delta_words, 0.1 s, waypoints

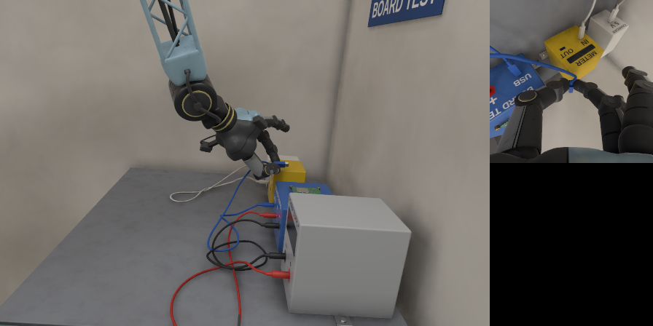R 85 249 845, 64 59 49, 0 -64 77, 3, tips 0 -14 176, 30 96 176, 0 12 178, -30 96 176. Camera 378, 2 29 96, 100 -7 0

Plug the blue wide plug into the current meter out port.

R left 43 down 5 away 3 tipaway 13 cw 5 tipleft 3 close 3t500510496i500501500m500482492r500501500
